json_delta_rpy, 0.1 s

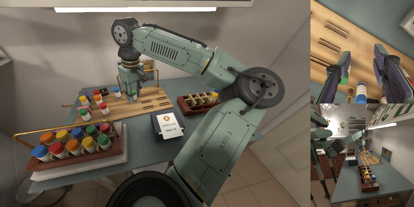R 623 34 119, 4 6 -100, -65 76 1, 39. Base. Head -8 43. Camera 238 -11 420, 72 -10 -68, -13 -99 0

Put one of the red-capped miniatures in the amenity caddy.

{"arm": {"position": {"x": 0.1, "y": 23.4, "z": -0.6}, "rotation": {"roll": -0.5, "pitch": 0.5, "yaw": -1.0}}}
